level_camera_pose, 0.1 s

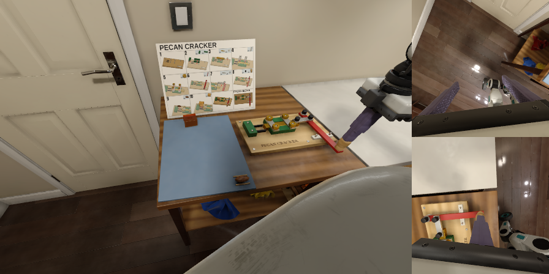R 457 350 342, 1 100 1, -5 1 -100, 0. L -440 256 -11, 0 100 0, 66 -1 75, 128. Base. Head -29 46. Camera 445, 0 72 70, 100 0 0
R614588335501600501495501400000 L390564247500600500566499575128 B500500500 E500500

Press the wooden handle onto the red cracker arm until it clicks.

R614589335500600500495500400000 L390564248500600500566500576128
